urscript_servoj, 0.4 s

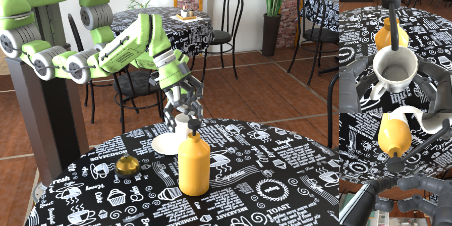R joints -2 68 17 42 141 116 53, 810 -179 1035, 53 1 -85, 0 100 1, 0, tips 0 0 146, 18 12 108, -18 11 108, -18 -11 109. L joints -15 22 75 4 55 -64 62, 735 -101 925, 54 -65 -53, -77 -64 0, 55, tips 18 36 146, 18 -36 146, -18 -36 146, -18 36 146. Torso joints 555. Camera 1220 -873 1491, -50 71 -50, 83 56 -4
servoj([-0.0271, 1.1877, 0.2900, 0.7329, 2.4648, 2.0247, 0.9235]) # right
rq_move(255) # right
set_thumb([0.000, 0.000, 0.146]) # right
set_index([0.018, 0.012, 0.108]) # right
set_middle([-0.018, 0.011, 0.108]) # right
set_ring([-0.018, -0.011, 0.109]) # right
servoj([-0.2554, 0.3877, 1.3038, 0.0628, 0.9525, -1.1124, 1.0902]) # left
rq_move(143) # left
set_thumb([0.018, 0.036, 0.146]) # left
set_index([0.018, -0.036, 0.146]) # left
set_middle([-0.018, -0.036, 0.146]) # left
set_ring([-0.018, 0.036, 0.146]) # left
set_torso([0.555])

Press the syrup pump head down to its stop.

servoj([-0.0270, 1.0950, 0.2778, 0.7925, 2.4990, 1.9604, 0.9576]) # right
set_index([0.018, 0.012, 0.109]) # right
servoj([-0.2551, 0.3910, 1.3002, 0.0622, 0.9529, -1.1125, 1.0897]) # left
rq_move(172) # left
set_thumb([0.018, 0.018, 0.142]) # left
set_index([0.018, -0.010, 0.140]) # left
set_middle([-0.018, -0.011, 0.140]) # left
set_ring([-0.018, 0.010, 0.140]) # left
